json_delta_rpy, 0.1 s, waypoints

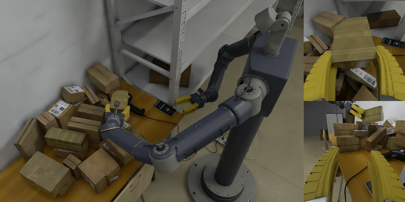R 388 96 128, 56 83 7, 83 -56 -6, 69. L 651 347 250, 37 -83 -42, -92 -38 -7, 84. Camera 44 1141 1445, 30 -58 -76, -89 -45 0

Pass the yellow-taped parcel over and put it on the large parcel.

{"right": {"position": {"x": 1.2, "y": 2.3, "z": 3.4}, "rotation": {"roll": -0.4, "pitch": -0.3, "yaw": 0.0}, "grip": 0.88}, "left": {"position": {"x": -13.3, "y": -11.0, "z": -6.9}, "rotation": {"roll": 1.6, "pitch": 1.3, "yaw": -5.6}, "grip": 0.62}}
